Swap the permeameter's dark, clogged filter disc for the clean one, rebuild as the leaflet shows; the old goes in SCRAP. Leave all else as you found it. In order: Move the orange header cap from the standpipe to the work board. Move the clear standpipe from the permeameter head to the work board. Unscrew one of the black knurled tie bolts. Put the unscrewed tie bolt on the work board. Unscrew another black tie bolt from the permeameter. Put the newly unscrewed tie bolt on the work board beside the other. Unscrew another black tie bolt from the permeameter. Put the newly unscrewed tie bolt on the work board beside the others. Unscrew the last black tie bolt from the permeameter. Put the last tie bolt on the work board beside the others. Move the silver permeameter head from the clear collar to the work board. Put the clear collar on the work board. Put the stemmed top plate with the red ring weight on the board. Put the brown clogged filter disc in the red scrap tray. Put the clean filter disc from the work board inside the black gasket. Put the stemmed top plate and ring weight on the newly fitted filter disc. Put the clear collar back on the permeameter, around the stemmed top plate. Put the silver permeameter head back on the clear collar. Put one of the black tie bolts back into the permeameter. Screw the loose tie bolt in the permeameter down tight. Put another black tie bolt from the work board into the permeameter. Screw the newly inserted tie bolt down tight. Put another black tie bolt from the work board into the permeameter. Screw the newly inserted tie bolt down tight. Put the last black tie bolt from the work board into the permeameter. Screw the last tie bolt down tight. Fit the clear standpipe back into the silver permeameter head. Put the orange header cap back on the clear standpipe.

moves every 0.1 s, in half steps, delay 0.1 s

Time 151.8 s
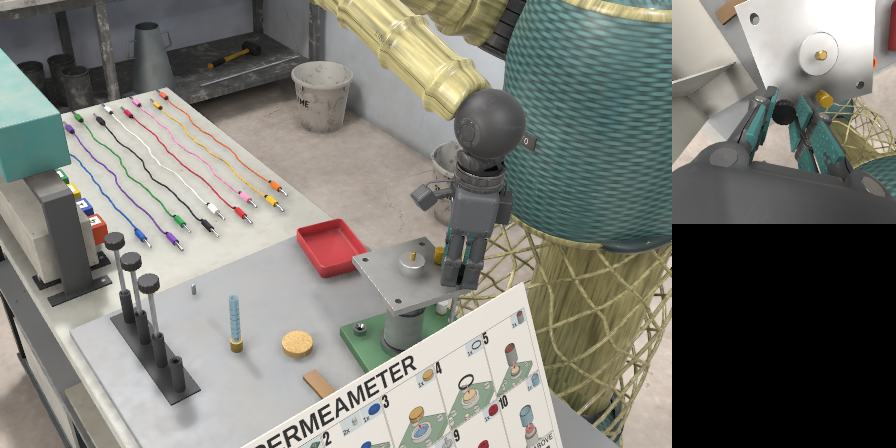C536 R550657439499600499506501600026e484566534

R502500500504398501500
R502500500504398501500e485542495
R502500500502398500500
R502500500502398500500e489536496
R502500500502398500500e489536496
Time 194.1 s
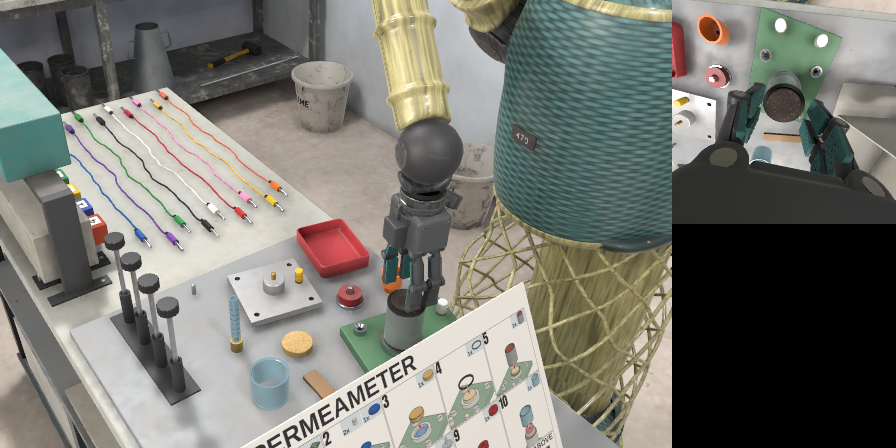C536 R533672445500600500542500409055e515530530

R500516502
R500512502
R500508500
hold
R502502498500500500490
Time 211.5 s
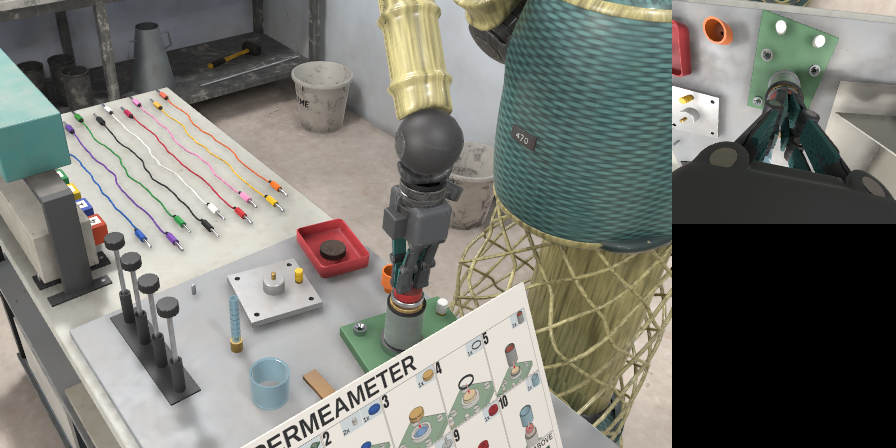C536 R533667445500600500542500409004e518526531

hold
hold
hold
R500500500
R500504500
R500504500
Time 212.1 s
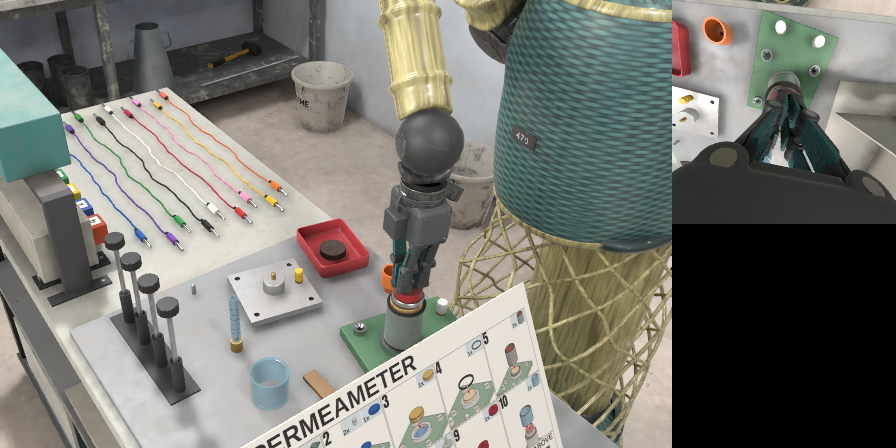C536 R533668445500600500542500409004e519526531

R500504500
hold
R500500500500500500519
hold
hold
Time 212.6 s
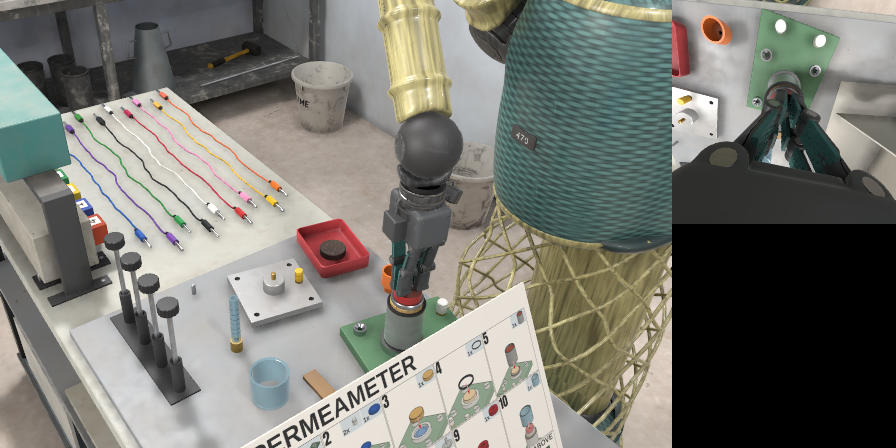C536 R533668445500600500542500409013e518526530

hold
hold
hold
R500478500
R500456500500500500540
R490448496500500500540e495486530
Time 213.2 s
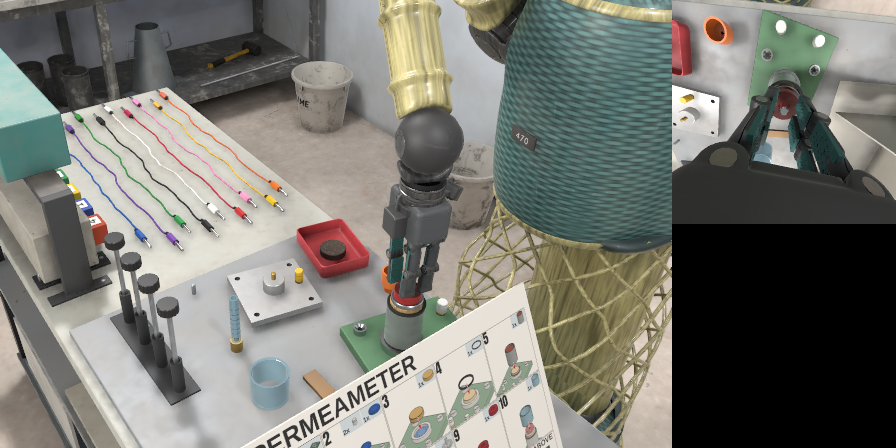C536 R533665445500600500542500409025e519526531

R475456490500500500540e486498524
R448474475500500500537e476514512
R425492465e466530498
R413508461e462540487
R411520460e461546481
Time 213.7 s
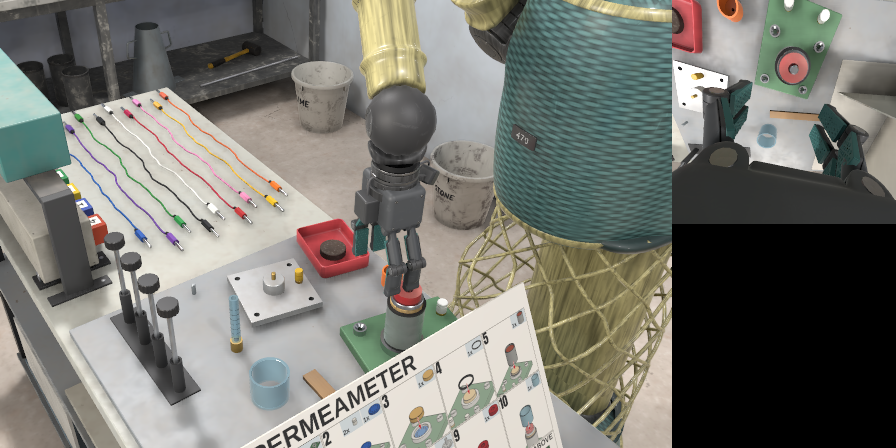C536 R520658439500600500542500409085e514527536

R412528458e461552477
R412532458e462554475
R413538461e464556471
R417544463e469558470
R425554465e471562469
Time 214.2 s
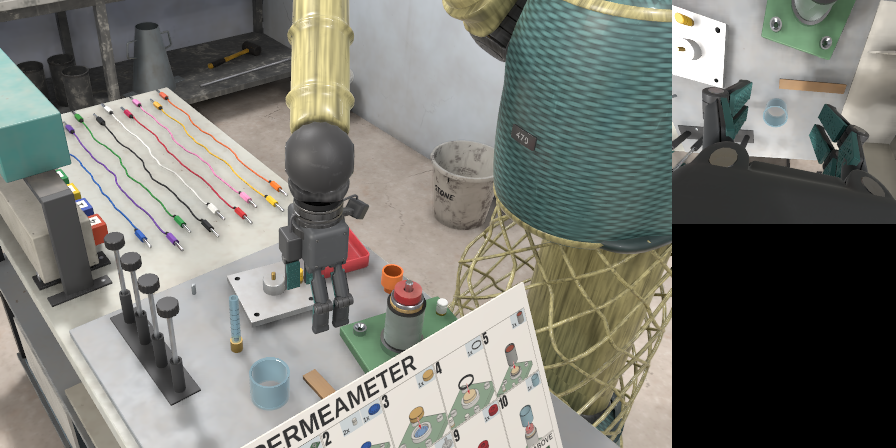C536 R496667428501600500542500409085e503541530

R434562468e473564467
R451566477e479556470
R470564487e484546473
R487550494e491532480
R498536498
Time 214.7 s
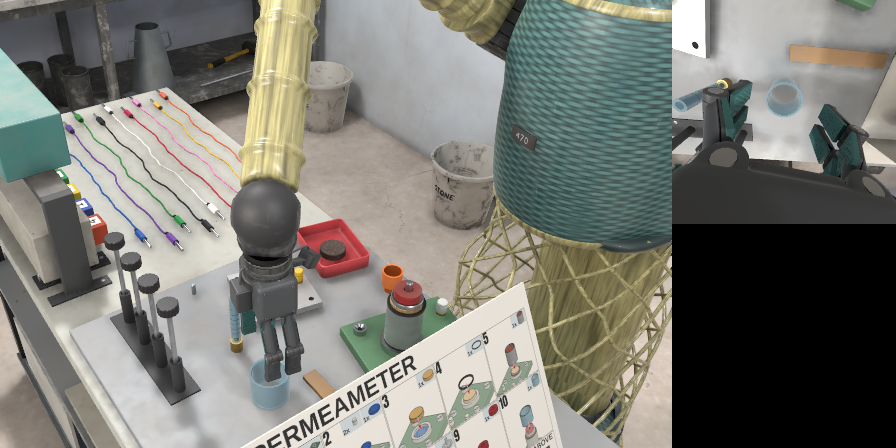C536 R482683422501600500542500409085e495558522

R502518498
R502504500
hold
hold
hold
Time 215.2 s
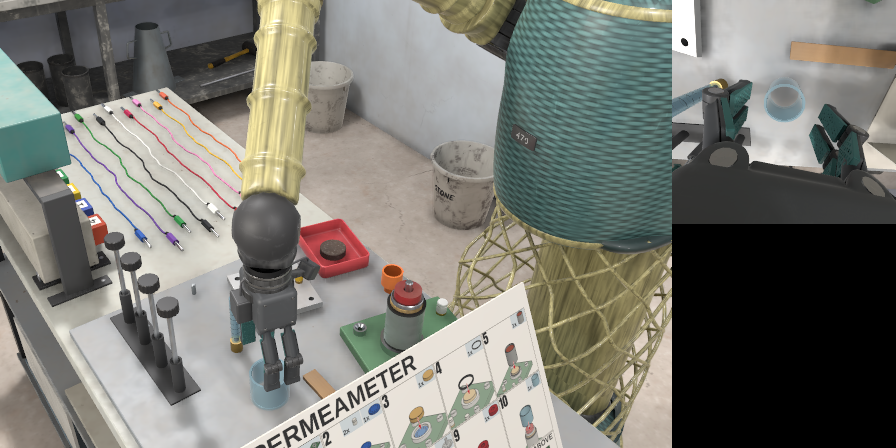C536 R482687422500600500542500409085e495560520

R500520498500500500489
R500542500
R500550500
R500544500
R500530500e493520493
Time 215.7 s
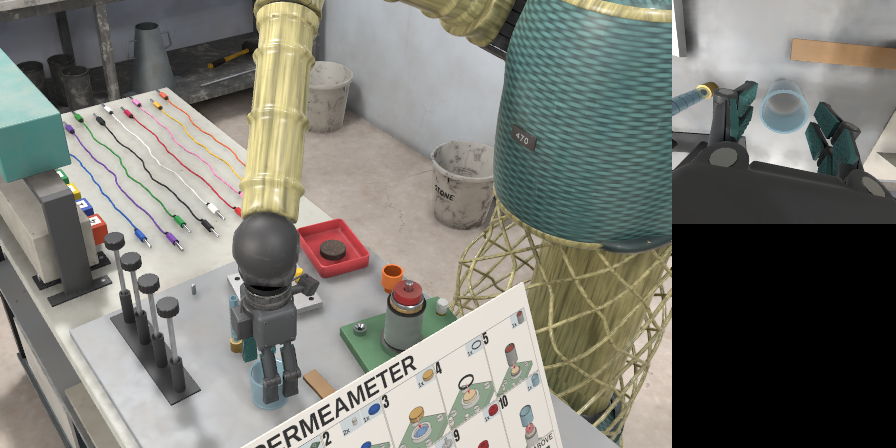C536 R482695422500600500542500409074e495564518

R500516500e494514499
R500508500
hold
R500498500500500500481
hold
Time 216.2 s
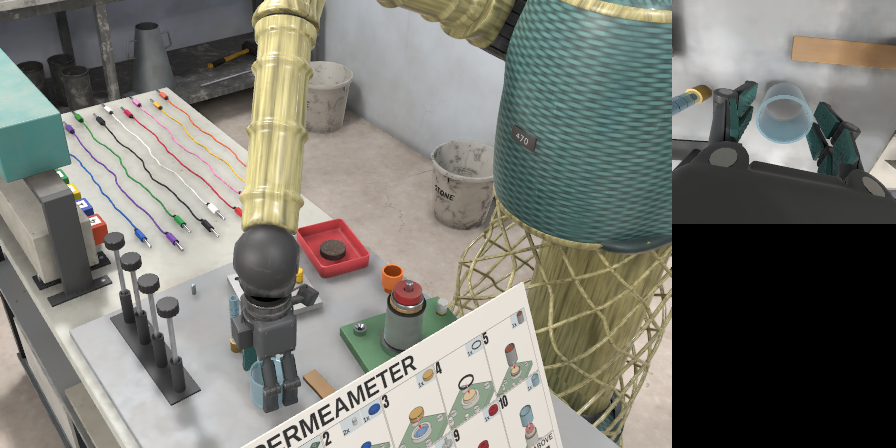C536 R482699422500600500542500409074e494567517

hold
hold
R502500500
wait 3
R500476500
R504450501
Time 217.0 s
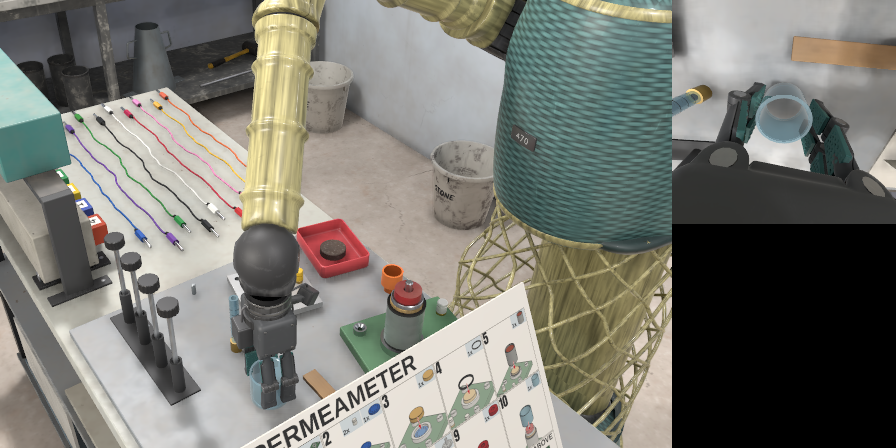C536 R482698422500600500542500409057e494567517

R513424506e510452524
R526410513e515440531
R541408519e522432534
R557416524e527430533
R568426530e531430534
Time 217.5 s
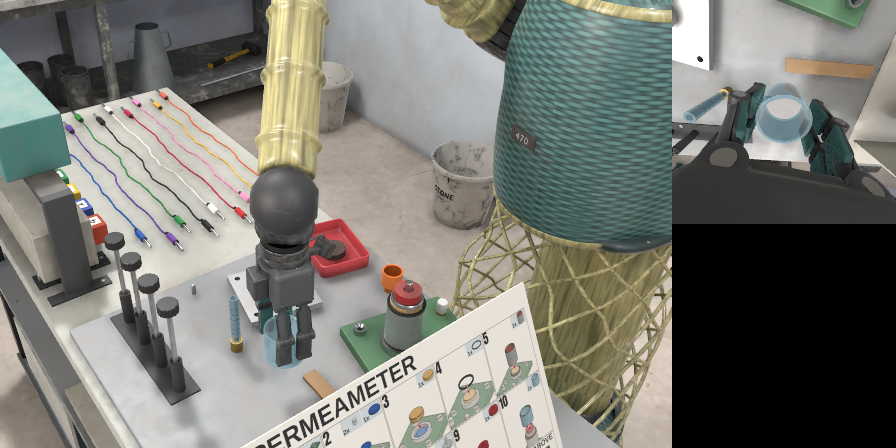C536 R489676425500600500542500409057e498553524

R575434533e533434534
R581442536e535438532
R587448539e538440529
R590456540e540444527
R590462540e540450525
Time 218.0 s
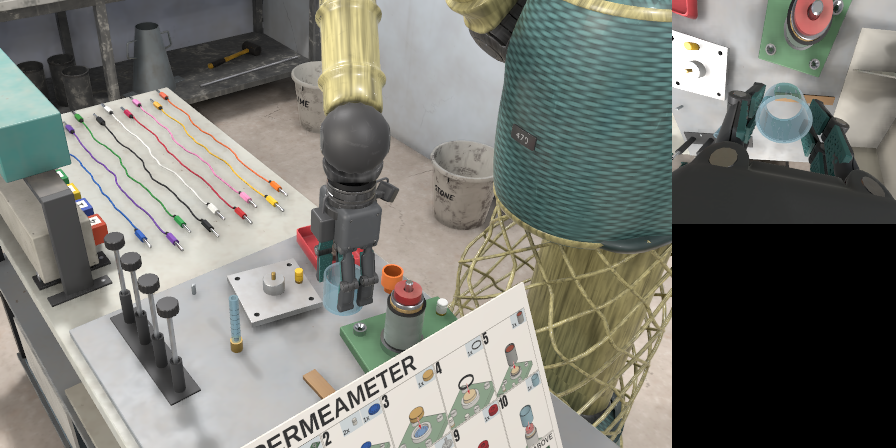C536 R510660435500600499542500409057e508534533

R589470540e539456523
R581482536e536462516
R566502530e526476502
R547522520e516492491
R523542510e504510478
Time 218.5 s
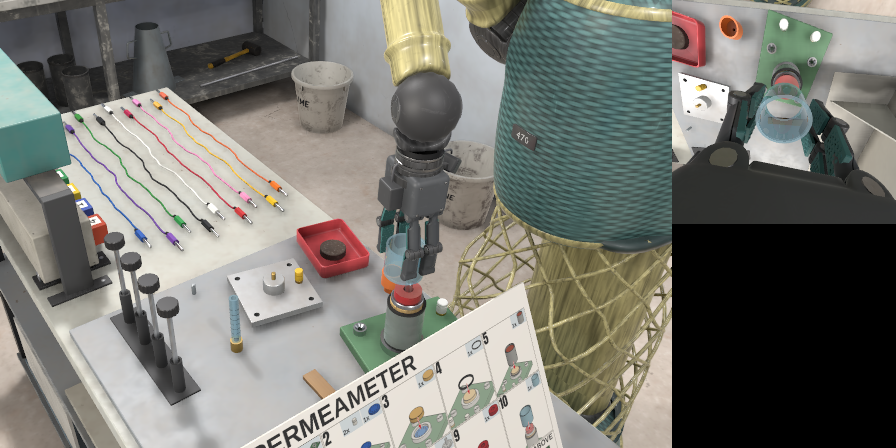C536 R531655444500600499542500409057e518522538

R506552503e497520471
R500544500e494518475
R502528500e497512481
R502514500e500506490
Re501502496
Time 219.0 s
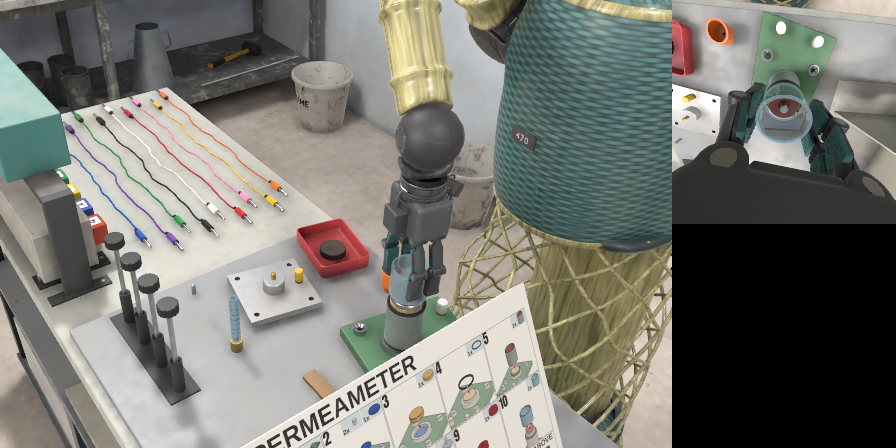C536 R533666445500600500542500409057e519525532

hold
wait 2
R500502500
R500506500
R500508500
R500510500
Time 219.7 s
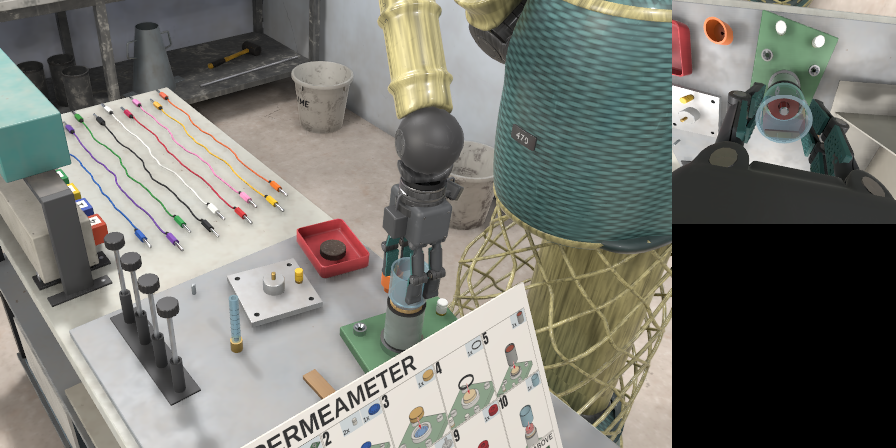C536 R533667445500600500542500409057e519526531

R500510500
R500510500
R500508500
R500508500
R500508500
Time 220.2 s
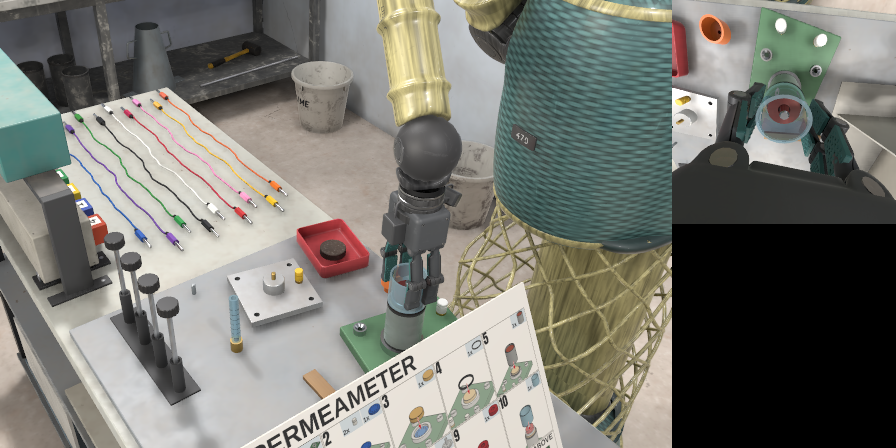C536 R533670445500600500542500409057e519527529

hold
R502502500500500500517
hold
hold
hold
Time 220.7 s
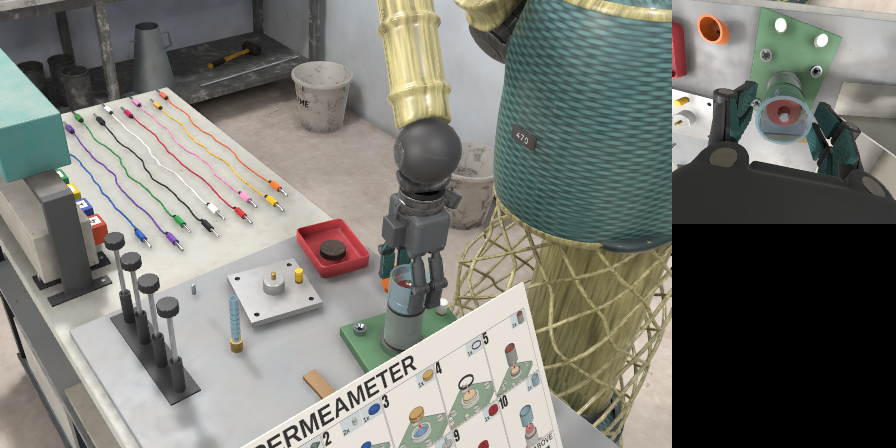C536 R533671445500600500542500409074e519527528

hold
hold
R500476500e497494516
R500452500e499484530
R498430502e501476541
R491424507500500500486e500474549
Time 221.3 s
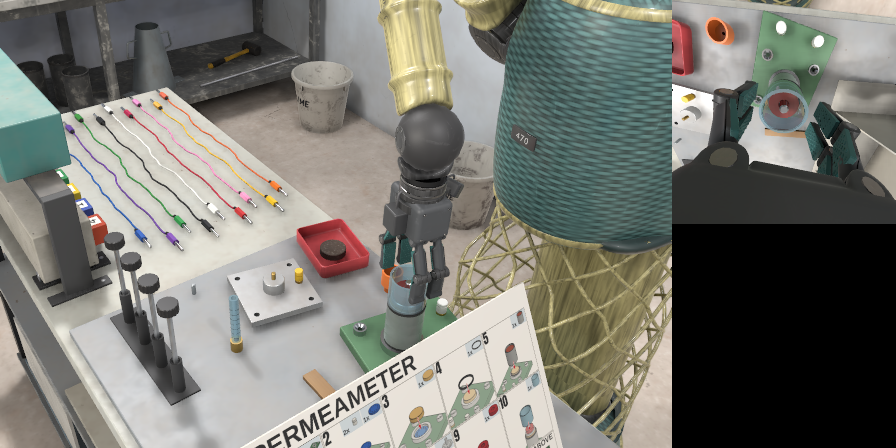C536 R533664445500600500542500409074e519525532

R473436516e490480555
R452458528e478490557
R430484543e466502557
R416504550e460510556
R414518552e457518551
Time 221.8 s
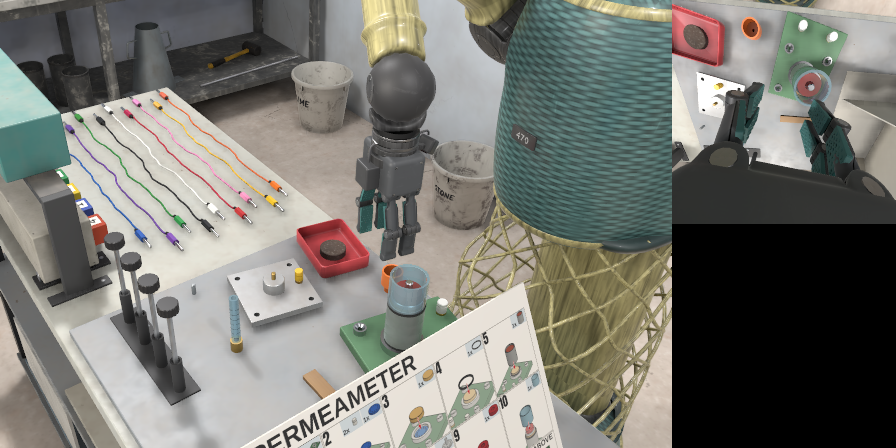C536 R520652452500600500542500409060e514521547

R416526550e458520545
R416534550e461524540
R416538548e463526538
R419542547e462528534
R423546546e463530528
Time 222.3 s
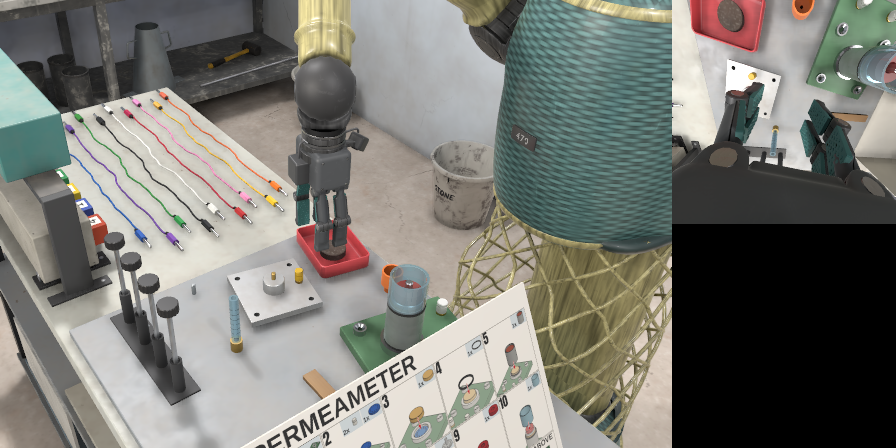C536 R497661466501600500542499409060e503527560

R430556543e464532520
R439564538e466536510
R455566527e472534497
R473564516e478532486
R489550506e485522481
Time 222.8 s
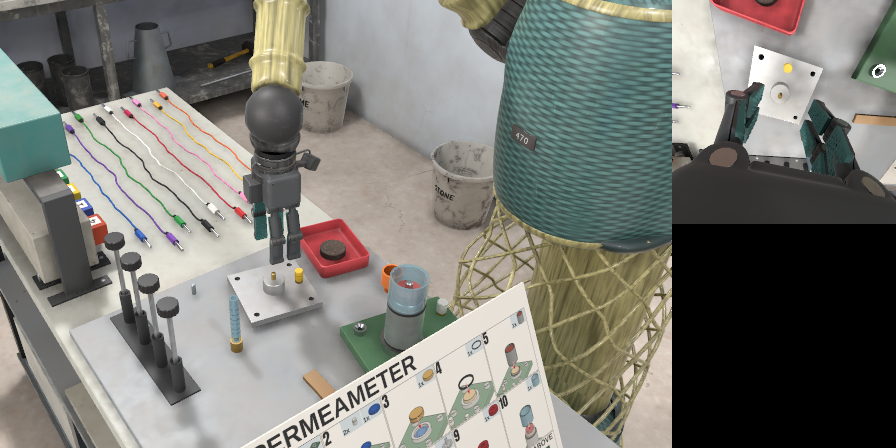C536 R481677477501600500542500409060e492537565

R498534502e493514481
R500516500e498506487
Re499502496
hold
hold
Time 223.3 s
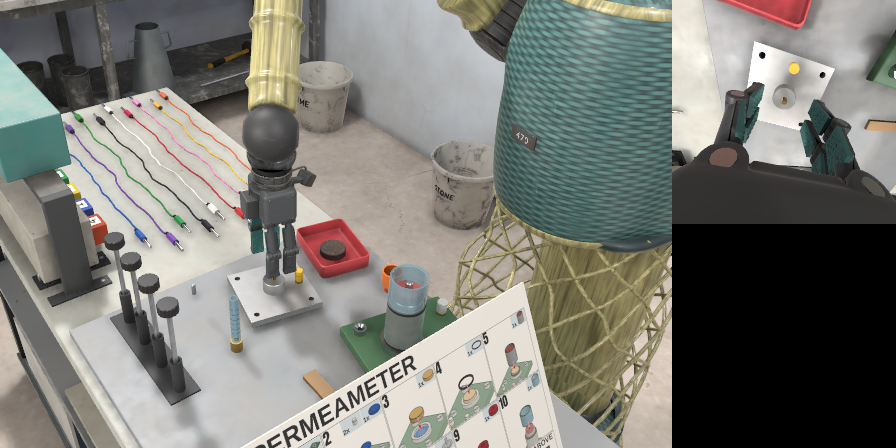C536 R480684477500600500542500409060e490541562

hold
R500524500500500500492
R500548500
R500556498e489528472
R500550500e490526474
R500536502e493518481
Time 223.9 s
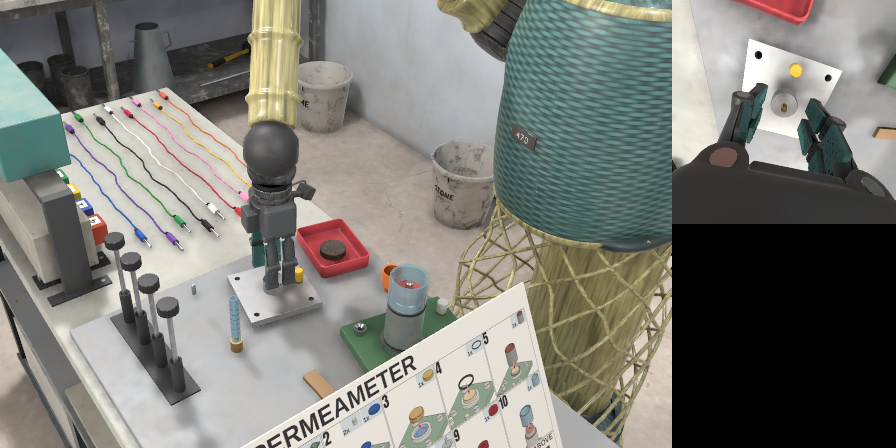C536 R480692477500600500542500409052e488545558

R500520500e496510487
Re497506493
R500502498
hold
R502500500500500500476
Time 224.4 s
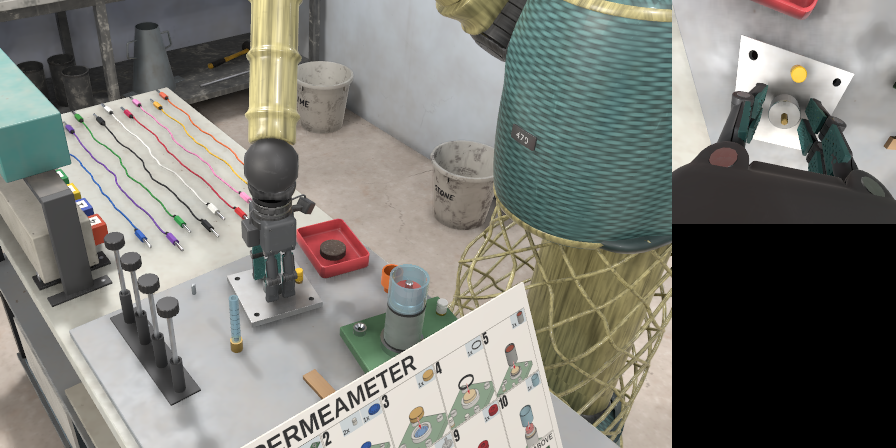C536 R480698477500600500542500409052e487548555

hold
hold
hold
hold
R500498500500500500492
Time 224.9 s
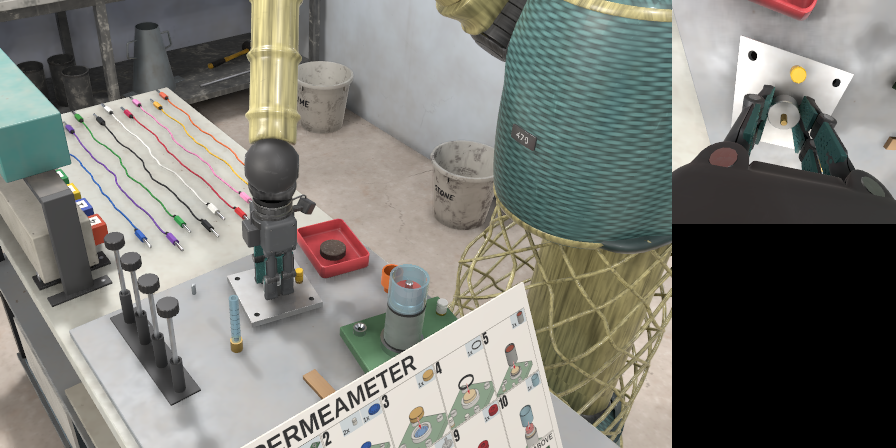C536 R480698477500600500542500409035e487548555

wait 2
R500474500
R500446500e512474526
R505416497e519460540
R511396494e525452545
R525392486e532450536
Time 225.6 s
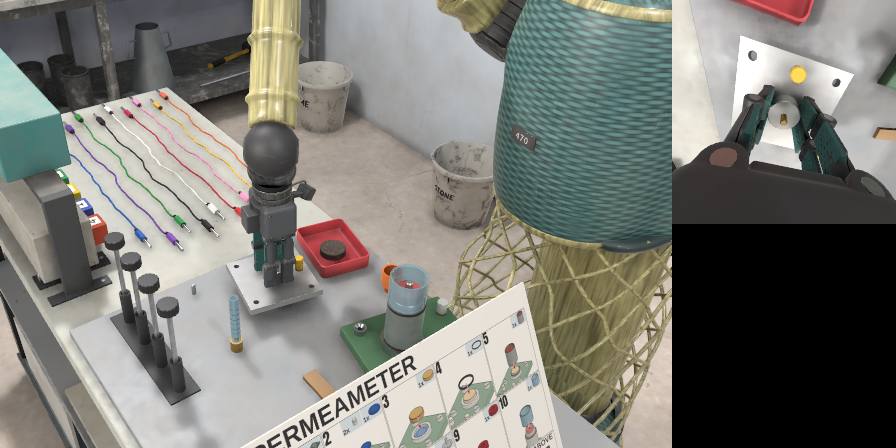C536 R480688477500600500542500409035e489542560

R543400477e537452519
R558412468e540456503
R568420459e541458489
R575430454e542462479
R579438453e541468473
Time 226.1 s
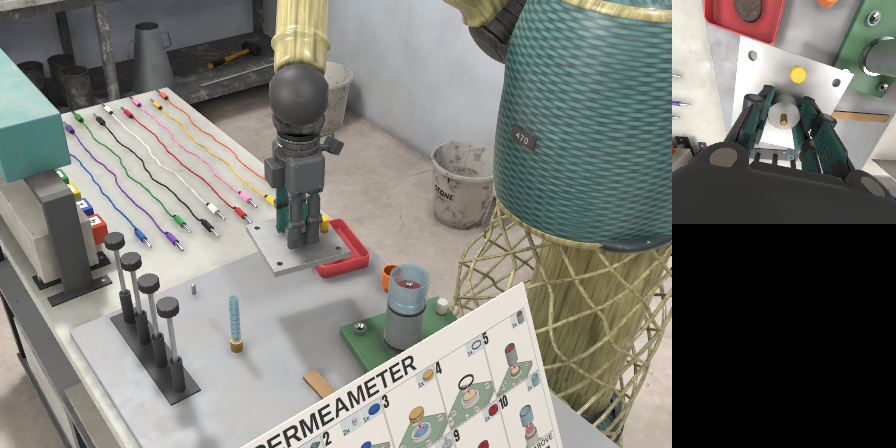C536 R492663470500600500542500409035e499529564

R584446450e542472467
R588454448e543474461
R590460447e544476455
R588466448e543480453
R586480450e541488448
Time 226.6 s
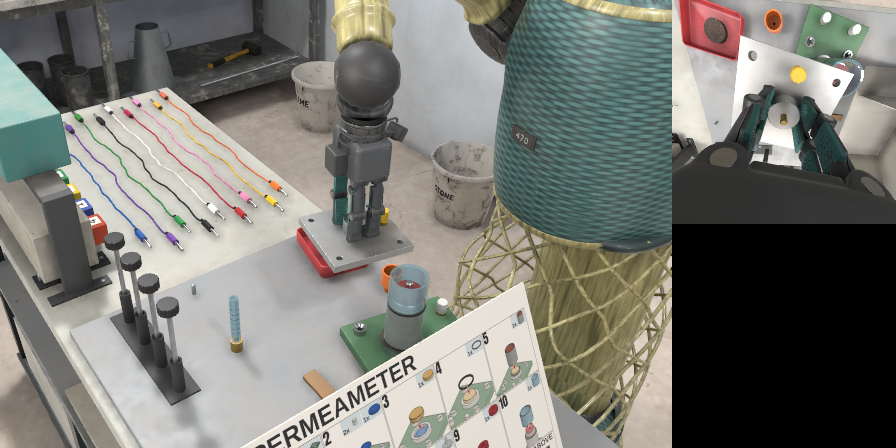C536 R515650456500600500542500409035e512521554

R579498453e536496445
R559520466e523506447
R534536478e512512453
R516538491e504514466
R504526499e499510482
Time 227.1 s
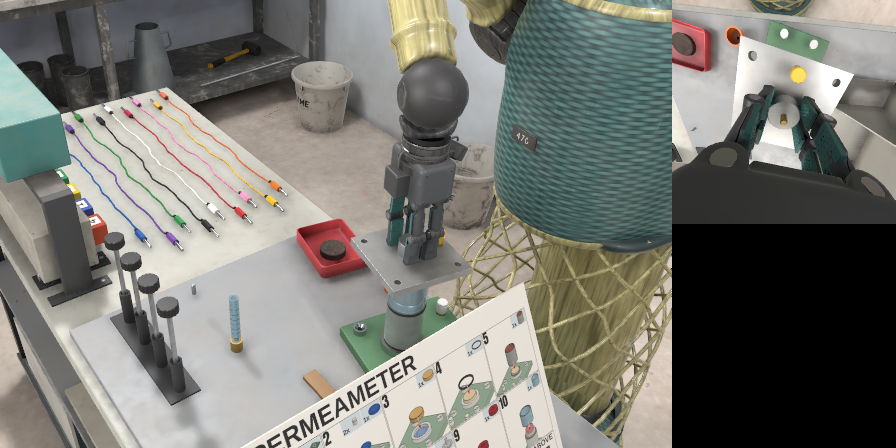C536 R533652445500600500542500409035e520520539

R500510502500500502500e497506491
Re500502498
R502496500
hold
hold
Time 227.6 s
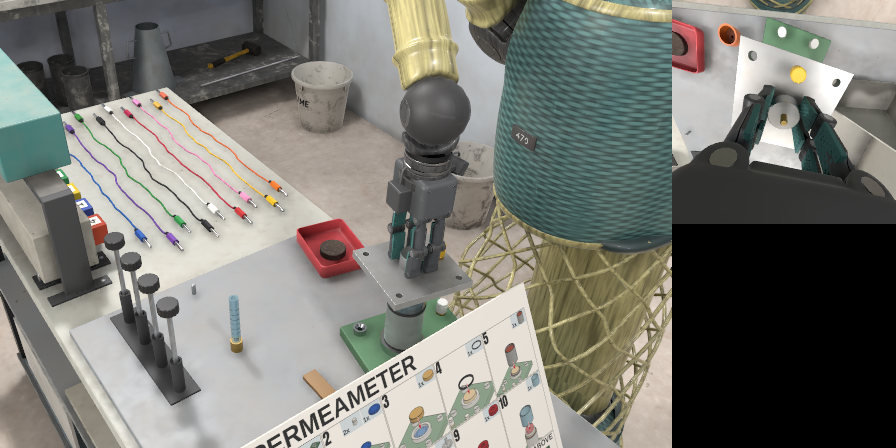C536 R533656445500600500542500409035e520522537

hold
hold
hold
R500494500
hold
hold
R500496500
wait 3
R502498500
R504502499
R504504499
R502504498
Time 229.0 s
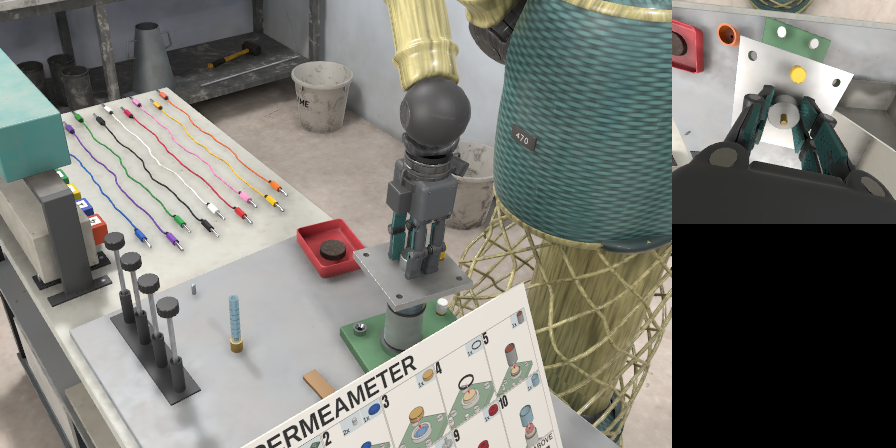C536 R533657445500600500542500409035e520522536

R500504500
R500504502
R502502500
R502502500500500500516
hold
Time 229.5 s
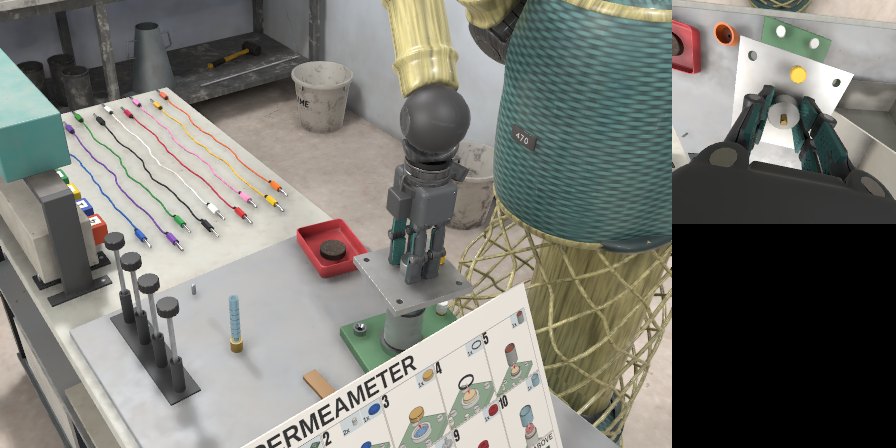C536 R534659445500600500542500409035e520522535

hold
R500500500
hold
hold
R500476500
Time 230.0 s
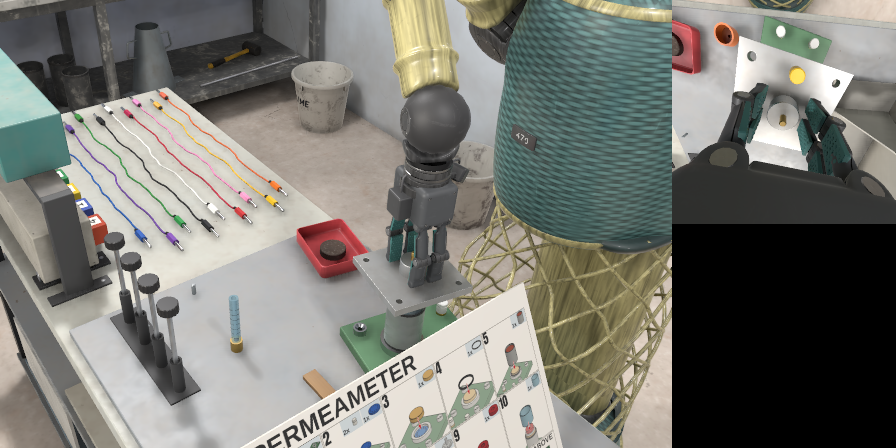C536 R534659445500600500542500409051e520522535

R500450500500498500500
R498424500500496500500e496480544
R490410498500494500494e491482551
R465412492500490498500e484492548
R442424484500488498500e473506536
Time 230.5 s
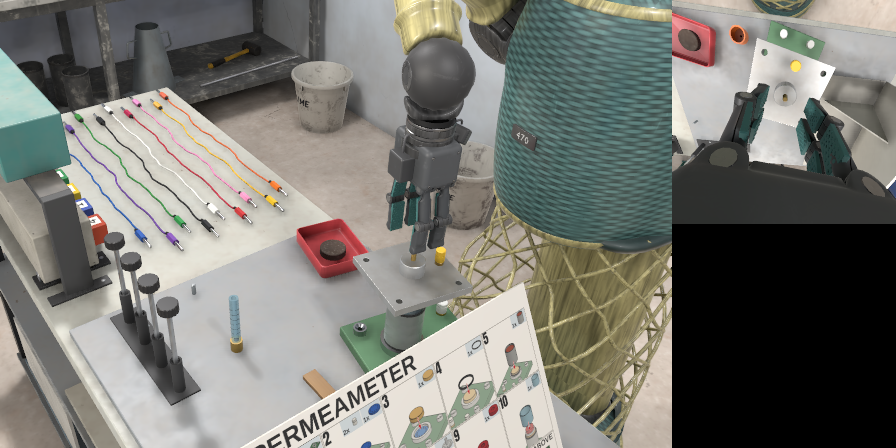C536 R532641444500600500546500411045e520518544

R421444478500486500500e463518524
R407464476500486500500e459528511
R401480475502486500500e457536501
R399488474502486500500e456540494
R397496472500488502500e459540491
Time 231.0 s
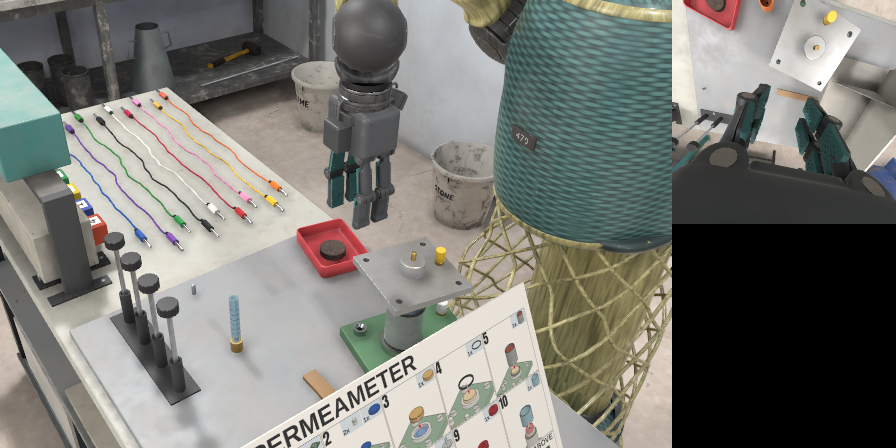C536 R508630438501600500557500418045e510524549

R397502472500488502500e462542487
R399508474500486502500e462546483
R399512472500486502500e465548482
R401516473500486502500e466550476
R401520473500486502500e468552474
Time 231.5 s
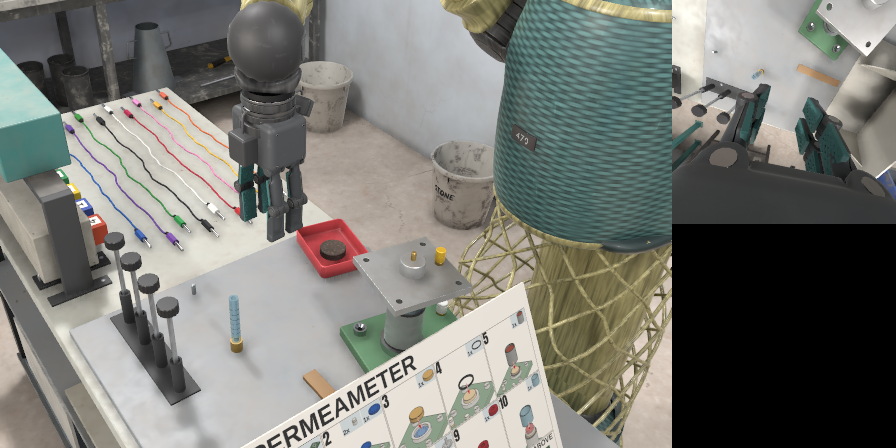C536 R480631431500600500567500426045e499537546

R403528473500486502500e469556470
R407536474498486500500
R415550477498486502500
R425562479500486502500
R448568485500486502500e478558474
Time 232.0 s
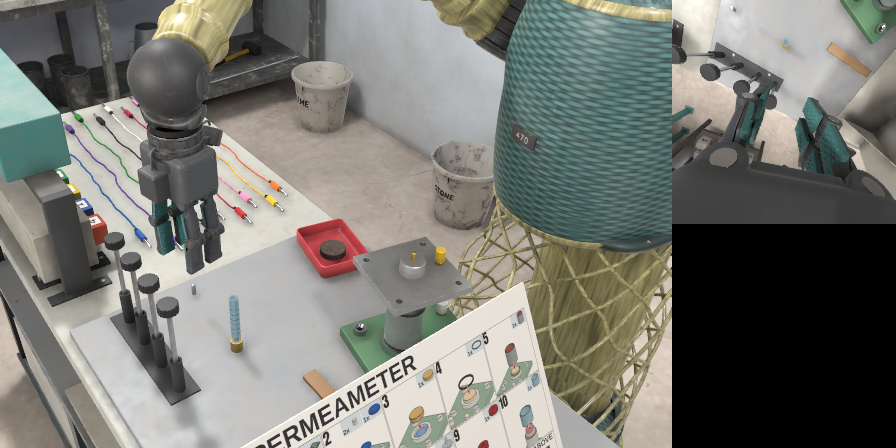C536 R454641425501600500576499435045e490553538

R469566489500488502500e480548484
R487552496500490502500e487532492
R496536497500492502500
R502520498
hold
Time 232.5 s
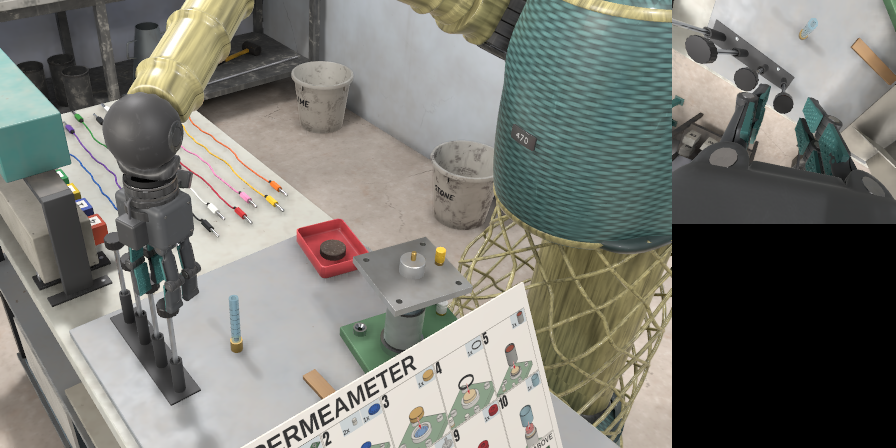C536 R448655423500600501582500443045e485565533

hold
hold
hold
R498520500500500500492
R496536499
R498536500
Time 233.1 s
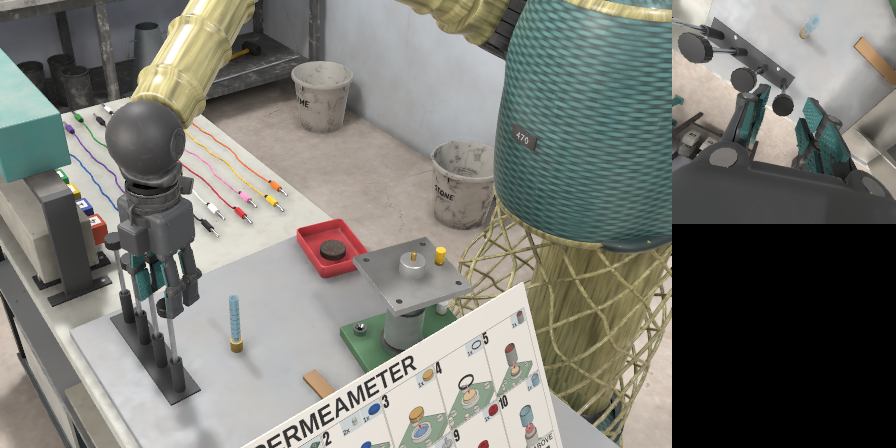C536 R448659423500600500582500443041e485565532

R500522500
R502510500
R500502500
hold
R500500500500500500483
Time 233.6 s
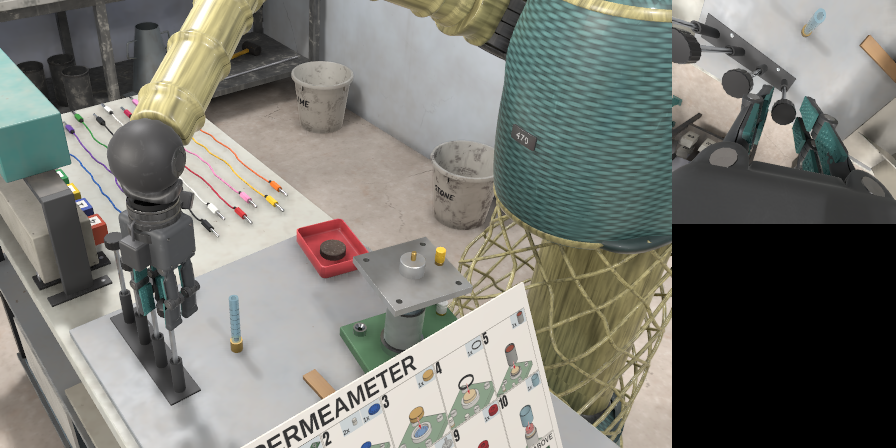C536 R447663423500600500582500443037e485568531

hold
hold
hold
hold
hold
R500476500500496500500
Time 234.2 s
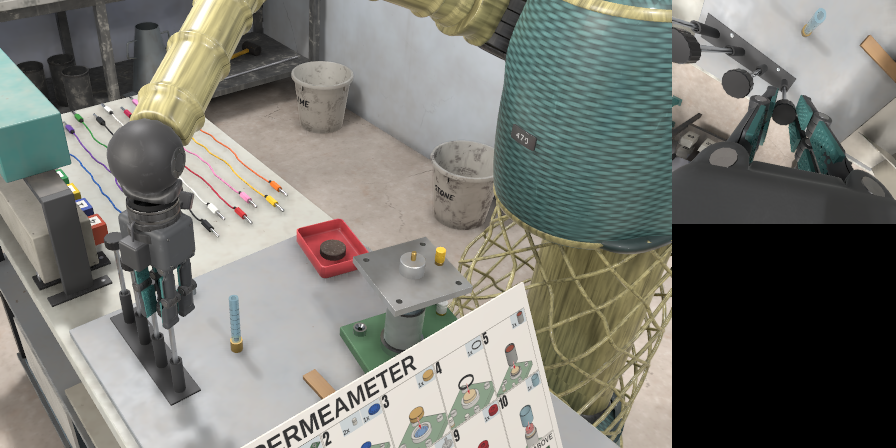C536 R447663423500600500582500443026e485568531

R500448500500486500500e502484513
R502420500500458500500e499484518
R504404503500430500500e500480522
R515400507500416500500e501472527
R531404511500414500500e502468533
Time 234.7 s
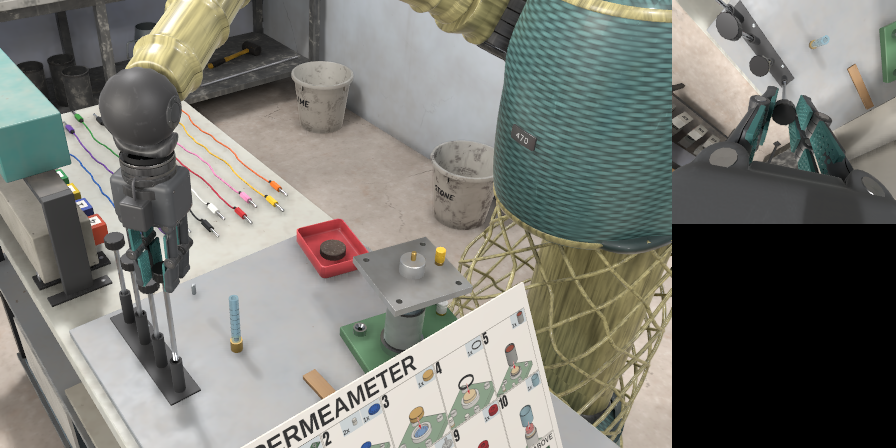C536 R448645423500600500598500479026e485564535

R551414519500414500500e501466541
R566424528502414500500e500466549
R577438534502414500500e497470550
R585448537502414498500e497476552
R591456536502414498500e495482550
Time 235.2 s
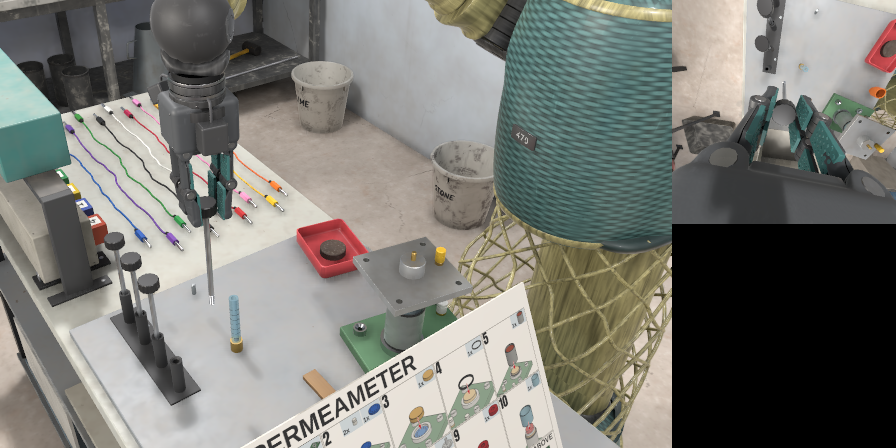C536 R464624430499600500582501558026e485554547

R591460536502414498500e494486546
R591464538502414498500e492492543
R593464538502414498500e493494539
R593464538502414498500e494496534
R595464539502414498500e495498530
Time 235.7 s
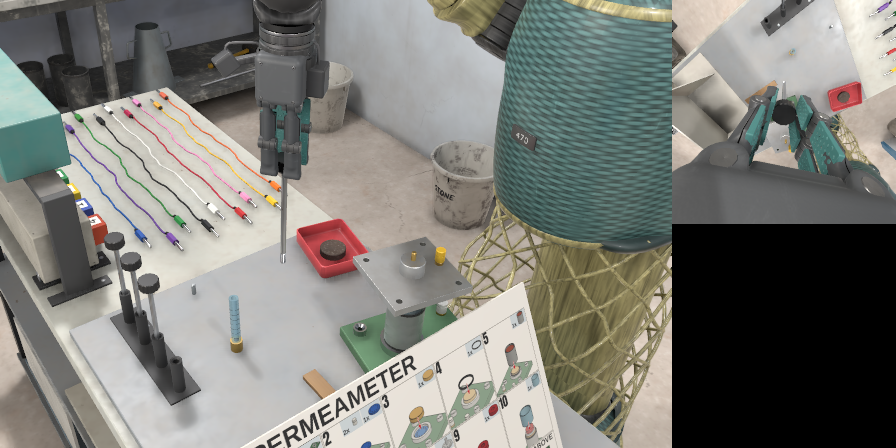C536 R489613440499600499513501599026e484550560

R595468539503414496500e494502523
R595470539503414496500e495504519
R595474539502414498500e494508513
R597478539502414498500e493510507
R599486539502414498500e491512503
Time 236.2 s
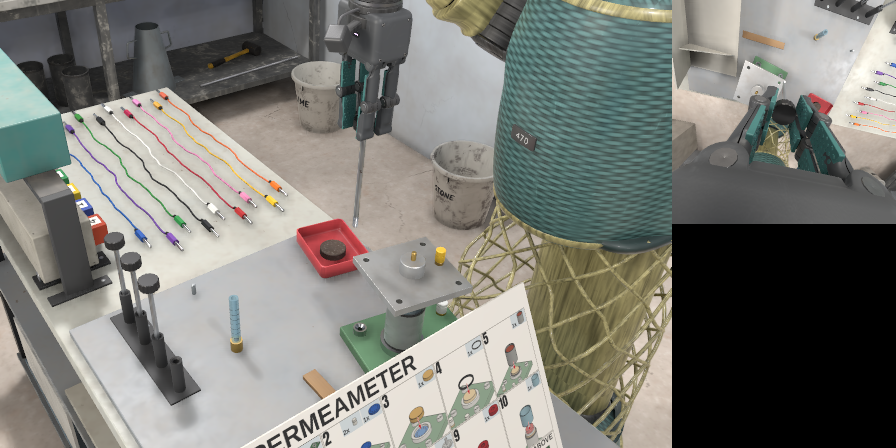C536 R515604451499600499436500577026e482550567

R597498537502414498500e489518496
R587518535502414498500e484530487
R572538529502414498500e479542482
R548556518502422498500e475554479
R525566508502434498500e473560479
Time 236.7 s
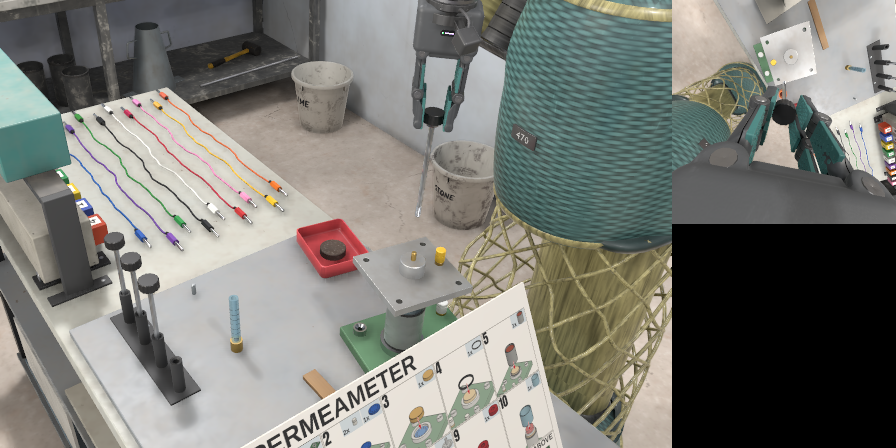C536 R538607461499600499400499506026e479556565

R510556502502460498500
R502540500
R502520500
hold
hold
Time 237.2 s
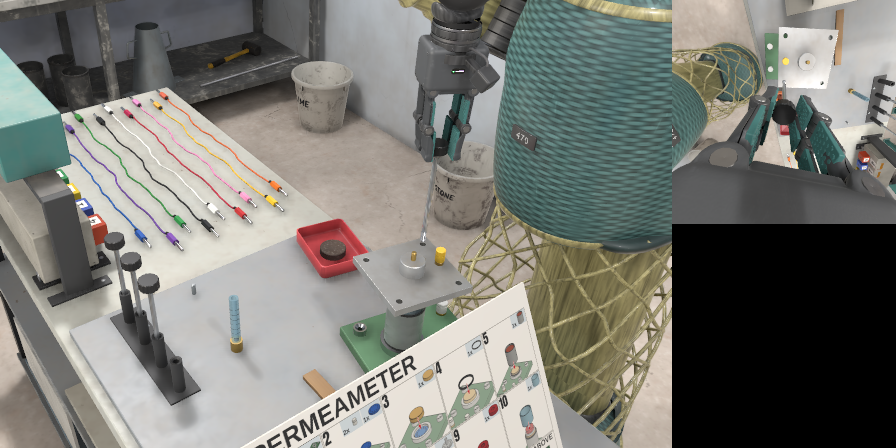C536 R540619461500600500402500482026e475566562

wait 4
R502502498
R504504499
R504508501
R502510500
R500510500
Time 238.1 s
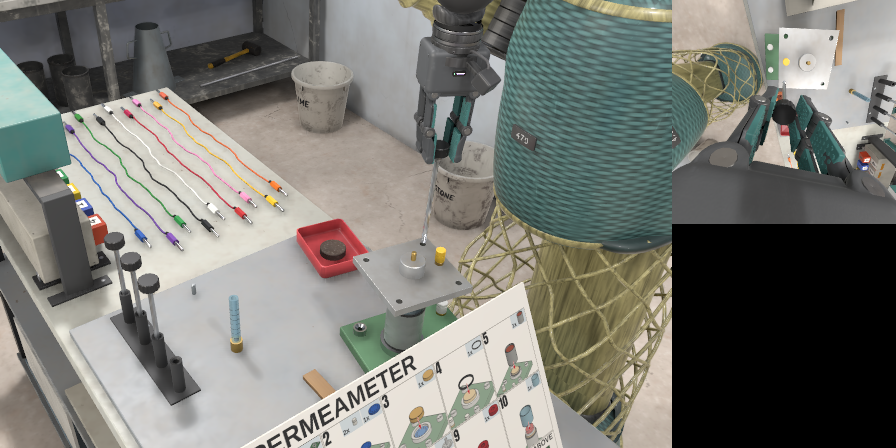C536 R540620461500600500402500482026e475566562

R500508498
R500506498
hold
hold
R502500500
